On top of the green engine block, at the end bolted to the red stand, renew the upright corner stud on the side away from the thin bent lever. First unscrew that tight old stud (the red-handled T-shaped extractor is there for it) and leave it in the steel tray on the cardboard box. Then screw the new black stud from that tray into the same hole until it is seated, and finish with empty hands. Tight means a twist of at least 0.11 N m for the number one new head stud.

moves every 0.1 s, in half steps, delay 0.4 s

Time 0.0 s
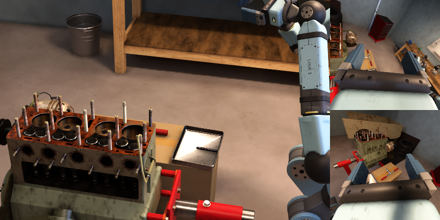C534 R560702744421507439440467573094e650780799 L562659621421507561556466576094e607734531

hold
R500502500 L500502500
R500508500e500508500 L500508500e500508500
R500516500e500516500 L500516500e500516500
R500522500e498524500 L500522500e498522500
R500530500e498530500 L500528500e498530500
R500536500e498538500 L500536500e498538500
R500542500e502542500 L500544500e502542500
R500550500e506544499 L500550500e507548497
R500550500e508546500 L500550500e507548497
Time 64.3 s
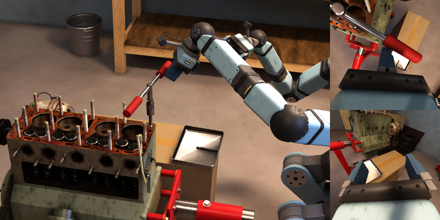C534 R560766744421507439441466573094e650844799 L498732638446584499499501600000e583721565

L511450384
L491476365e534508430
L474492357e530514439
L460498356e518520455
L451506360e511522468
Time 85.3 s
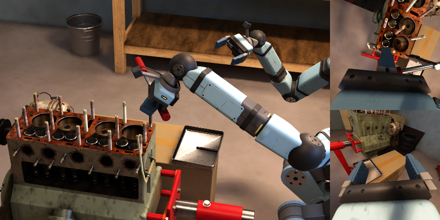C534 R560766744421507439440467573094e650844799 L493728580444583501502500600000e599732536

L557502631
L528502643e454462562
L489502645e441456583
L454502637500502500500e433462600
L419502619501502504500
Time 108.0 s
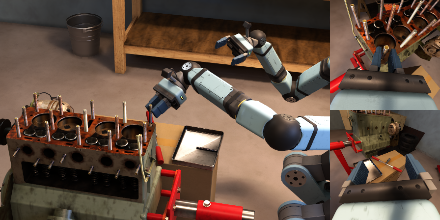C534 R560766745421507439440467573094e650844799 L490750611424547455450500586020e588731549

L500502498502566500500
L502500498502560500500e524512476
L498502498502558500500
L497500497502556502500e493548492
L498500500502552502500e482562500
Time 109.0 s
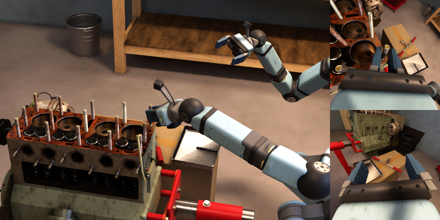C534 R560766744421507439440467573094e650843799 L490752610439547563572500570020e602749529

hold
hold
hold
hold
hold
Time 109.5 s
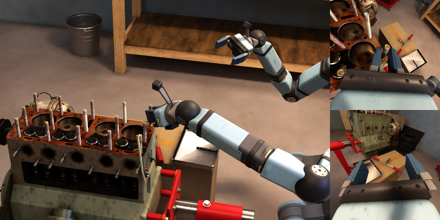C534 R560766744421507439440467573094e650843799 L490752610440547565573500568011e601749529

L502500502500494500500
L502498502498474500500
L502496502498454498500
L501494504500446500500
L501494504500444500500e492486510
L501492504500440500500
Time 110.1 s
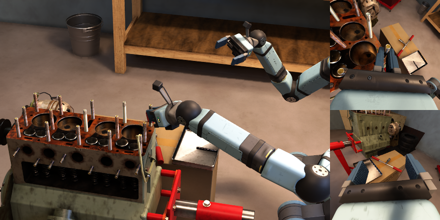C534 R560766744421507439440467573094e650843799 L490752610434547559567500575010e602747528

L499490504500430502500
L499490504502422502500
L499496504502418502500e446464568
L500498502500416502500e443452584
L500496502498416500500
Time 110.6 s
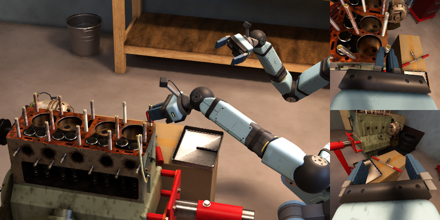C534 R560766744421507439441466573094e650843799 L490750611413548513515500599010e599741533

L500498502498420500500
L500502502498430500500
L502500502500448500500
L502498502500472500500e486490536
hold
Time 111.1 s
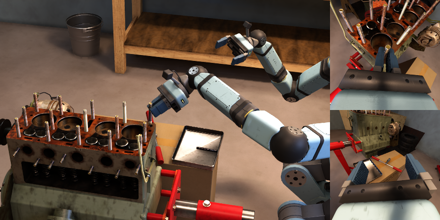C534 R560766744421507439441467573094e650843799 L490750611428547449442500582010e584732555

hold
hold
hold
hold
L500500498
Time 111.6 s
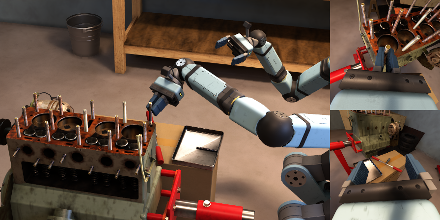C534 R560766745421507439441467573094e650844799 L490750611442547433424500565010e579730564

hold
hold
L500500500
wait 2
L510484510
L523466526500502500500
L542464550492512488500
L558478570484522472500e505460524
L556504574476532460500e508452528
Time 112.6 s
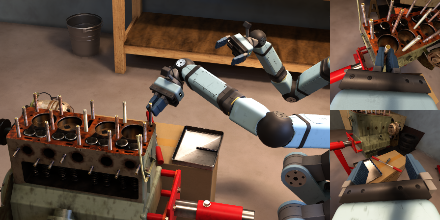C534 R560766744421507439440467573094e650844799 L491749612442547433424500565010e579730564

L543528565473540453500e506468522
L535544555472544451500e499488516
L532552552472546451500e495498515
L531554554471548453500
L531552556471550457500
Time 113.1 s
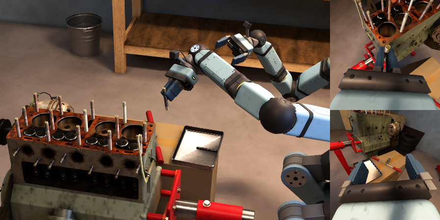C534 R560766745421507439440467573094e650844799 L504747629441553439446531579010e581721570

L531552554472550459500
L532552552472552459500
L531552554472554461500
L531552554471554463500
L533552554471556465500
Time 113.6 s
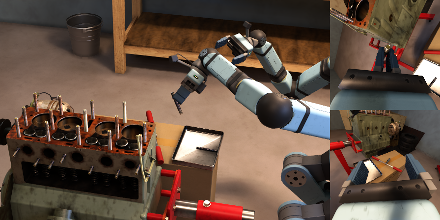C534 R560766744421507439440467573094e650844799 L513761643440563451505565576010e579721575

L533552554473556465500e490502527
L531550554472558467500
L531550554472560469500
L531552554473560472500e486522526
L533552554473560474500e484528525
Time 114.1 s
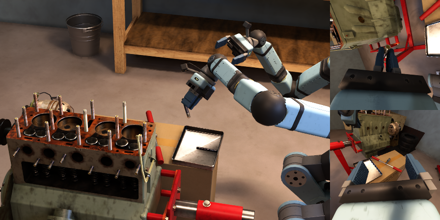C534 R560766744421507439440467573094e650843799 L522776658442572463561569538010e576723581

L533552554473562476500e485522530
L533550554474564478500
L533550554476564480500
L531552554475564482500
L531552554475564484500
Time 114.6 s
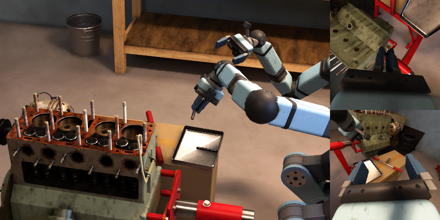C534 R560766744421507439440467573094e650844799 L530790674444579476583551477010e572728589

L533550554475566484500
L533550554476568487500
L533550554478566489500e493512540
L534552552477568491500
L532550552479568493500
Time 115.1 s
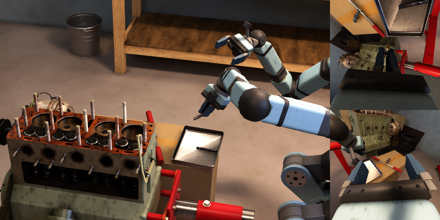C534 R560766744421507439440467573094e650844799 L539804689448585490556526422010e569733599

L522556540482558496500
L513562523486546497500
L506556510492528498500
L502544502498512500500
L500526500
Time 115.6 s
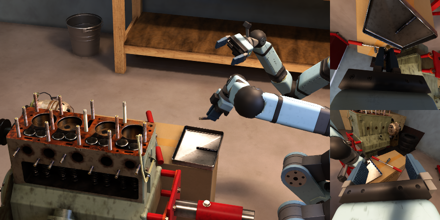C534 R560766744421507439441467573094e650843799 L548819702452588503500504400010e567738609

L500512500500500500500
hold
hold
hold
hold
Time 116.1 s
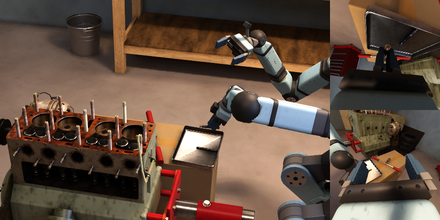C534 R560766744421507439440467573094e650843799 L548829704454588507487500401010e566743611

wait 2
L492522500
L481544502
L477552503
L479548504
L487538501500502502500
L496530499
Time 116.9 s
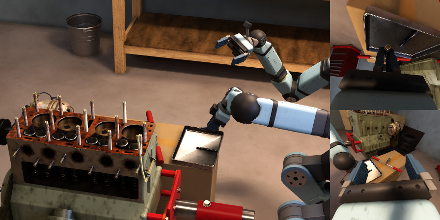C534 R560766744421507439440467573094e650844799 L546834704454588506487500401010e565747612

L500516500500500500500
hold
hold
hold
hold
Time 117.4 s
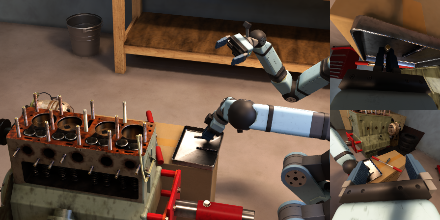C534 R560766744421507439440467573094e650843799 L543844704453588506486500401010e564753615

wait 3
L500502502
L500504502
L500508500e501498506
L500508500
L500508500
L500510500
L500500500
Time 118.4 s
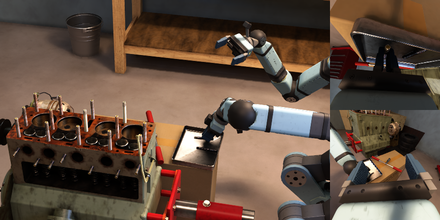C534 R560766744421507439440467573094e650844799 L543845705453588506486500401010e564753615

hold
hold
hold
hold
hold
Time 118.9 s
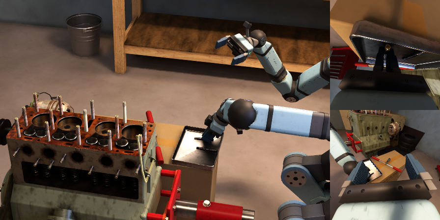C534 R560766744421507439440467573094e650844799 L543845705453588506486500401010e565753616

L500500500500500500516
L500498500
L500484500
L500466498
L504450493
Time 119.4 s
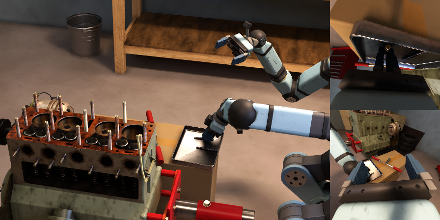C534 R560766744421507439441467573094e650844799 L543845705453588506486500401010e564753616

L506442483
L514456462
L522474445
L521486443
L518488453
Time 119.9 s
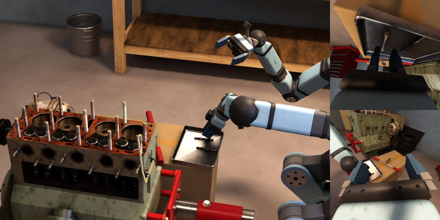C534 R560766744421507439440467573094e650844799 L544835703453588506486500401026e565746611

L514492466
L509496477
L505498487
hold
hold
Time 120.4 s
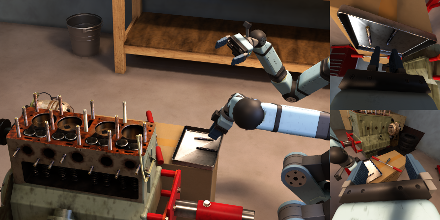C534 R560766744421507439440467573094e650844799 L549830690453588507486500401026e566742599

hold
hold
L500500498
hold
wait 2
L492520500500504500500
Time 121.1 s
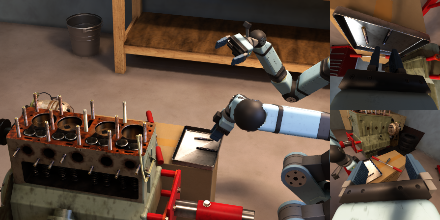C534 R560766744421507439440467573094e650844799 L550830688453588506486500401026e567741597

L484538499500508500500
L482546496500510500500e496520501
L484544497500512500500
L490538500500510500500
L494532499500508500500
L498526500
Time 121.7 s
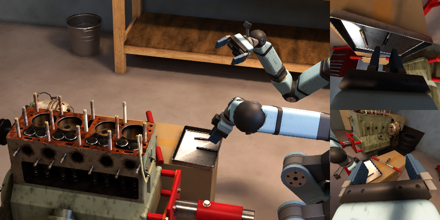C534 R560766744421507439440467573094e650844799 L548835688454588508483500402026e566745597

L500518500500504500500
hold
L500502500
hold
hold
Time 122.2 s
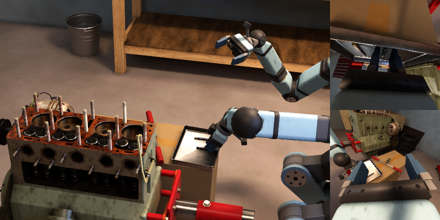C534 R560766744421507439440467573094e650843799 L546844687454588511475500403026e565750598

L500500500500500500474
hold
hold
hold
hold
hold
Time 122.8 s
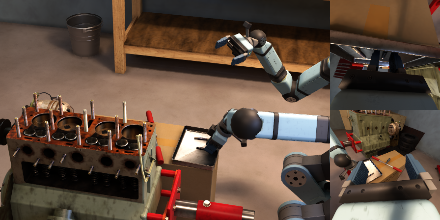C534 R560766744421507439440467573094e650844799 L546845687455588512474500403012e565750598

L500472500
L500442498500496500500
L492416488506480501500
L484404478510464500500
L478416469514448501500e514460466
L473434463520436502500e513472470
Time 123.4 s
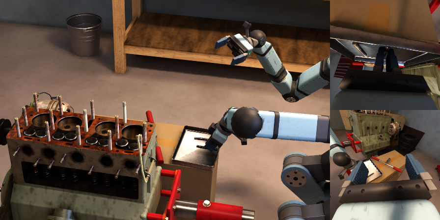C534 R560766744421507439440467573094e650843799 L546839687454588511475500403010e566746596

L472442461521432505500
L470444461521432505500
L472444461523432507500
L472444459522434511500
L472442459524434513500
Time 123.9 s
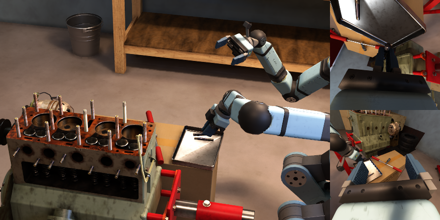C534 R560766744421507439440467573094e650844799 L540817678450586501525515405010e569737587

L472442461524434513500e511480480
L472442461525434516500e512478484
L472442461525436518500
L472444459526436520500
L472442459526436522500
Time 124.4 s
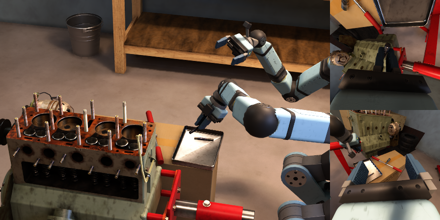C534 R560766744421507439440467573094e650843799 L532801667446583486573539444010e572733580

L472442461525438524500
L472442461527440526500
L472442461527440528500
L472442459526440530500
L474442461528442533500e510484490
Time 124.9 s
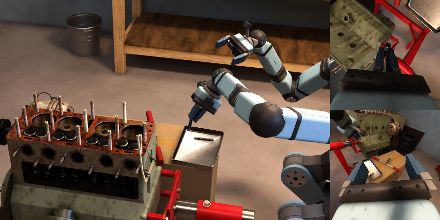C534 R560766744421507439440467573094e650844799 L524785656443577472579561506010e575730574

L474442461527444535500
L474442461527446537500
L472442461529446537500
L472442459528448539500
L472442459528448541500
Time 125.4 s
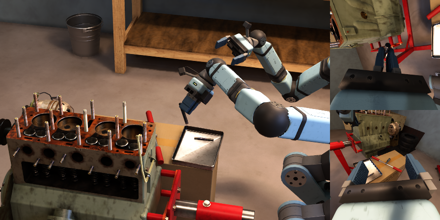C534 R560766744421507439440467573094e650844799 L517769645441569458539570560010e578727571

L474442461528450543500
L474442461528452543500e510474500
L474440461529452545500e516462503
L474442461529454547500e510476502
L467460456528456549500e503500495
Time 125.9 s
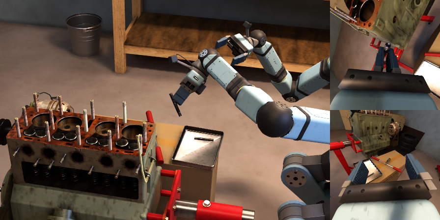C534 R560766744421507439440467573094e650844799 L509753634440559446478553582010e579725569

L458482448526460549500e498512491
L454502441517472534500
L451518442508484518500
L463526455
L477526474
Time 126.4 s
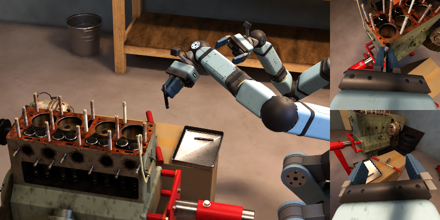C534 R560766744421507439440467573094e650844799 L500741622442549435429509570010e581721568

L490516490
L497506497
hold
hold
hold
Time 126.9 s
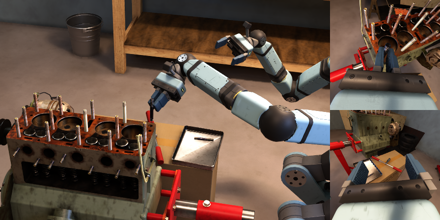C534 R560766744421507439440467573094e650843799 L491747612443547433424500565010e581726565

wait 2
L500502500
L500508500
L498510500
L498510502
L500510502
L500508500
L500508498
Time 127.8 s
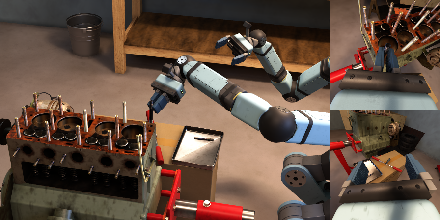C534 R560766744421507439440467573094e650843799 L491748612442547433424500565010e580727565

L500508500
L500508500
L502508502
L500500500
hold
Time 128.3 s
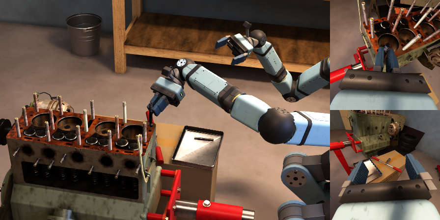C534 R560766744421507439440467573094e650843799 L491751612442547433424500565010e580728565

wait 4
L502500500500524500500
L502500500500550500500
L503500497500566500500
R500500500 L502500498500576500500
L503502497500580500500e561528407
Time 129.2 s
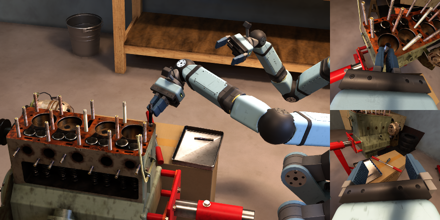C534 R560766744421507439440467573094e650843799 L491751612441547434426500567010e581728562

L503502497500580500500
L502502498498580500500
L502504498498580500500
L500504498498572500500e537520461
L500504498498562500500
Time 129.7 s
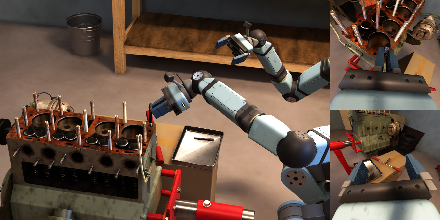C534 R560766744421507439440466573094e650843799 L491751611413547486484500599010e596736538

L500504498500558500500
L500504498500556500500
L500500498500548502500
L502496498500528502500
L502492498
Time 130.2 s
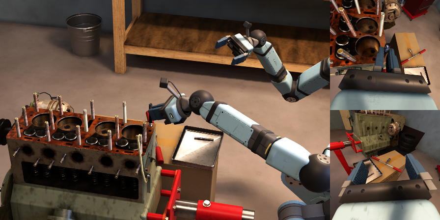C534 R560766744421507439440467573094e650844799 L491751610423547543549500587010e604743528

hold
hold
L502498500500500500500
hold
hold
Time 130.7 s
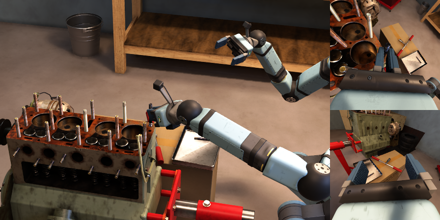C534 R560766744421507439440467573094e650844799 L491751610438547563572500570010e603747528

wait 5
L500498500500500500510
L502496500
L502492498
L500496498500500502500
hold
L500502502500482500500
L502502502500458498500
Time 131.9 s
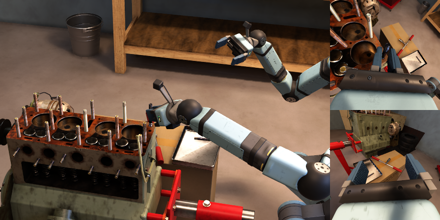C534 R560766744421507439440467573094e650843799 L491750610438547563571500570020e603747528

L503500503500446500500
L503500505500442500500e498472510
L499502504500442500500
L498502502500438500500
L500500502502422500500
